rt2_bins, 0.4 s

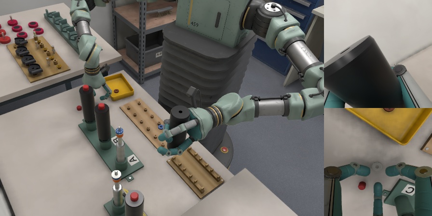R 452 -283 36, 0 0 -100, 41 91 0, 33, tips 0 -25 133, 21 12 132, -21 12 133. L 654 191 322, 92 -40 0, -40 -92 0, 30, tips 0 -14 123, 19 -14 147, -28 -14 147. Base. Camera 1047 434 871, -61 -39 -69, -59 81 7

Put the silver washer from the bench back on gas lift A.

0 129 128 114 128 128 128 195 128 128 128 128 128 128 128 128 128 128 128 128 128 128 128 190 128 128 128 128 128 128 128 128 128 128 128 128
